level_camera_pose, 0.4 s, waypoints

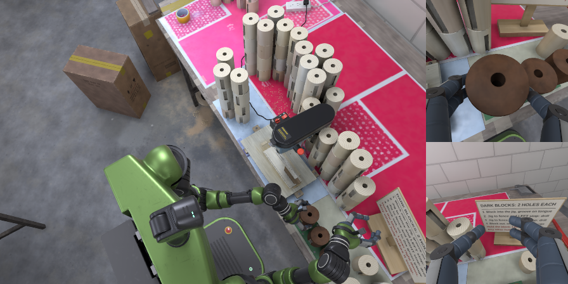R 404 1172 165, 85 43 31, 34 0 -94, 40, tips 0 -29 145, 12 28 147, -12 28 147. L 244 1457 256, 71 71 3, 5 -1 -100, 74, tips 0 46 145, 12 -46 146, -12 -45 146. Base. Camera 2319, -12 91 40, 99 13 0
R601793291585543531534500406040t500500500i500500500m500500500 L561864314571571503505499400074t500500500i500500500m500500500 B500500500

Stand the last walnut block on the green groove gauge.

L561868314570571503505500400060t500468495i500527496m500528495
